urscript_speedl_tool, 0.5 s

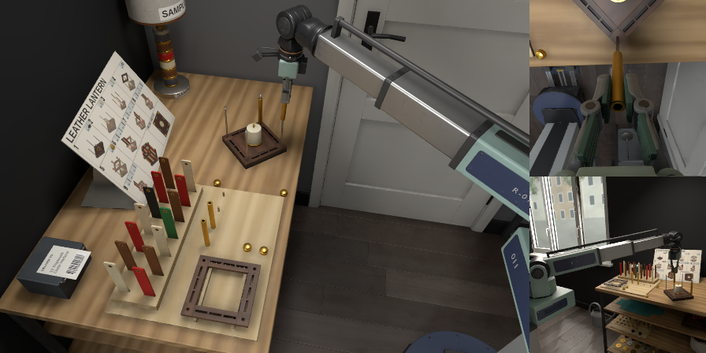R 70 694 957, -4 100 1, 17 0 98, 13. Base. Camera 917, 1 74 68, 100 -1 0

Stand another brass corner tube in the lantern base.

speedl(in_tool([0.007, 0.000, 0.087, 0.00, -0.07, 0.00]), a=5)
rq_move(239)
set_base([0.000, 0.000, 0.000])
